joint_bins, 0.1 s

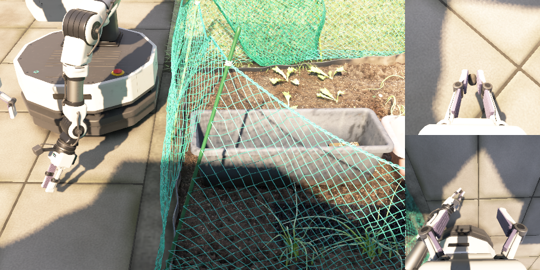R joints 121 -17 73 12 -47 7, 641 -105 367, 0 0 -100, 0 -100 0, 96. L joints 82 -21 69 -36 22 8, 584 -28 60, 38 -42 -82, -76 -65 -1, 18. Torso joints 107. Camera 1712 480 1081, -81 -1 -58, -1 100 1

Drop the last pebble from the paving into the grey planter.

128 128 128 128 128 128 255 140 130 143 128 127 131 1 128
